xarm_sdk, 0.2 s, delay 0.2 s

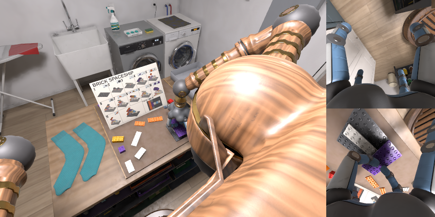R 356 -518 934, -1 -1 -100, 34 94 -1, 11, tips 0 -18 163, 144 0 159, 0 12 164, -146 0 158. L 554 476 1067, 0 0 -100, 0 -100 0, 195, tips 0 110 179, 110 0 179, 0 -110 179, -110 0 179. Base. Head -50 48. Camera 86 -63 1669, 43 -50 -75, -76 -65 0
right.set_servo_cartesian([355.9, -517.6, 933.5, -179.2, -0.6, 160.1])
right.set_gripper_position(49)
right.move_thumb(0.0, -18.3, 163.2)
right.move_index(144.5, -0.2, 159.0)
right.move_middle(0.4, 12.4, 163.7)
right.move_ring(-145.6, 0.2, 157.5)
left.set_servo_cartesian([554.1, 475.5, 1067.2, -179.9, 0.1, 0.0])
left.set_gripper_position(850)
left.move_thumb(0.0, 109.7, 178.8)
left.move_index(109.8, 0.0, 178.8)
left.move_middle(0.0, -109.8, 178.8)
left.move_ring(-109.8, 0.0, 178.8)
base.move(0.0, 0.0, 0.0)
head.move(-49.6, 48.4)

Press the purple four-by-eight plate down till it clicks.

right.set_servo_cartesian([356.0, -518.4, 928.7, -179.6, -0.4, 159.6])
right.set_gripper_position(0)
right.move_thumb(0.0, -10.1, 163.2)
right.move_index(146.2, -0.2, 157.0)
right.move_middle(0.4, 6.4, 162.7)
right.move_ring(-146.0, 0.2, 157.2)
left.set_servo_cartesian([554.1, 475.5, 1067.1, -180.0, 0.0, 0.0])
base.move(0.1, -0.1, 0.0)
